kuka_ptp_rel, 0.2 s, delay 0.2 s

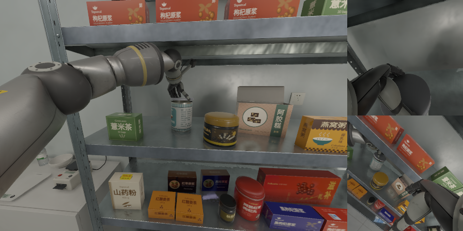R joints -2 141 58 71 124 -105 26, 338 -268 378, 0 0 -100, 100 0 0, 81, tips 13 -10 103, 18 89 104, 3 90 105, -11 90 102, -24 88 86. L joints 121 12 -100 55 86 -66 81, 705 9 156, 26 -42 -87, -90 -43 -6, 81, tips 14 20 97, 18 -89 103, 3 -97 102, -10 -97 99, -24 -88 86. Torso joints 358. Camera 135 8 212, 97 8 -25, 8 -100 0

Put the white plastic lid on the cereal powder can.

R: PTP_REL {A1 0.02, A2 0.10, A3 0.04, A4 -0.08, A5 0.04, A6 -0.05, A7 0.01}
L: PTP_REL {A1 1.28, A2 2.53, A3 -3.01, A4 6.40, A5 -2.75, A6 3.83, A7 5.04}
L: SET_index({index_x 0.2, index_y 1.2, index_z 0.2})
L: SET_ring({ring_x 1.3, ring_y -0.6, ring_z -0.8})
L: SET_little({little_x -0.5, little_y 1.0, little_z 1.2})
